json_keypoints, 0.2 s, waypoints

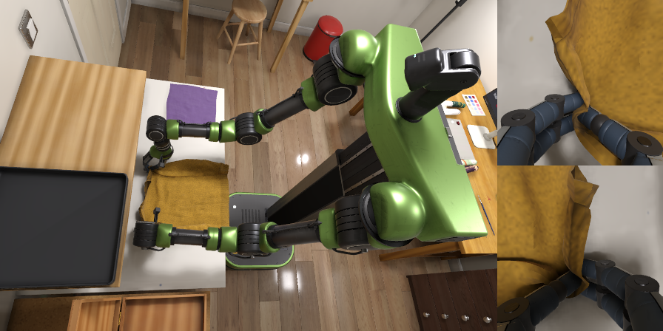R 643 -131 828, 42 31 -85, 90 1 44, 0, tips 0 -7 144, 12 5 146, -12 4 147. L 641 119 827, 42 -31 -85, -90 0 -44, 0, tips 0 5 145, 12 -5 146, -12 -7 146. Base. Camera 535 365 2041, -24 -40 -89, -97 3 25
{"right": {"points": [593.1, -168.3, 930.1, 634.0, -130.9, 823.3, 652.0, -130.8, 832.1], "thumb": [0.0, -6.7, 144.3], "index": [11.5, 4.9, 146.0], "middle": [-11.5, 4.4, 146.6]}, "left": {"points": [591.4, 155.7, 929.6, 632.5, 118.6, 822.7, 650.5, 118.6, 831.5], "thumb": [0.0, 4.7, 145.0], "index": [11.5, -5.4, 146.5], "middle": [-11.5, -7.0, 146.5]}, "base": [0.0, 0.0, 0.000]}

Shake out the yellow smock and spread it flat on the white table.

{"right": {"points": [595.7, -168.1, 931.1, 625.4, -130.8, 818.4, 668.6, -130.5, 840.2], "thumb": [0.0, -25.8, 145.6], "index": [11.5, 24.7, 146.5], "middle": [-11.5, 22.6, 146.0]}, "left": {"points": [593.3, 156.1, 931.3, 624.1, 119.2, 818.7, 667.1, 119.3, 840.8], "thumb": [0.0, 25.4, 145.4], "index": [11.5, -23.7, 146.4], "middle": [-11.5, -25.1, 146.5]}}
